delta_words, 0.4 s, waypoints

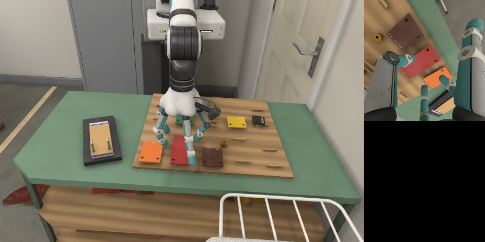R 11 461 589, 0 100 0, -100 0 5, 74, tips 0 -45 147, 110 -35 132, 26 36 146, -26 36 147, -109 -35 133. Base. Camera 540, 2 57 82, 100 -3 0

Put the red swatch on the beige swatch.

R right 3 down 48 cw 1 open 1t500500500i504499496m500500500r500500500l496499496
